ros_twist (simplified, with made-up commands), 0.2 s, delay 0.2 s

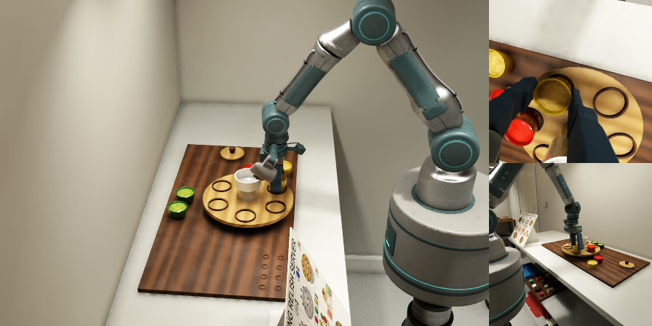R 505 -49 946, -2 -11 -99, 3 99 -12, 56. Base. Camera 414 1546 2026, 10 -84 -53, -99 -11 0

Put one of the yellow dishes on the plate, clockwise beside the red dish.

twist: {linear: {x: 0.000, y: 0.000, z: -0.002}, angular: {x: 0.00, y: 0.00, z: 0.00}}
gripper: {position: 0.046}
cmd_vel: {linear: {x: 0.000, y: 0.000}, angular: {z: 0.00}}
